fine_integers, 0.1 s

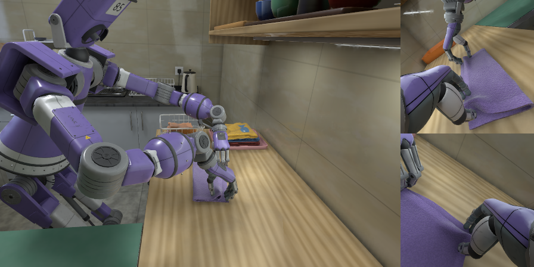R 571 -160 28, -6 4 -100, 100 1 -6, 32, tips 15 23 124, 21 70 125, 4 69 125, -12 70 122. L 585 39 28, -2 -12 -99, -10 99 -12, 31, tips 15 -24 124, 21 -71 125, 4 -70 125, -13 -67 122. Base. Camera 451 -825 528, 6 92 -38, 100 -5 4
57070,-15959,2815,-21567,-21813,227,3154,1505,2340,12400,2063,7049,12530,407,6939,12451,-1242,6999,12198,58497,3861,2815,1518,-31111,1879,3141,1489,-2368,12422,2069,-7053,12529,371,-6966,12506,-1286,-6704,12218,0,0,0

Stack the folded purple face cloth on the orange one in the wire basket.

57091,-15935,2856,-21566,-21817,215,3196,1530,2295,12456,2087,7114,12532,404,7032,12515,-1236,7116,12211,58498,3859,2821,1519,-31112,1878,3239,1491,-2323,12423,2104,-7055,12528,371,-7030,12540,-1236,-7014,12123,-1,3,-4
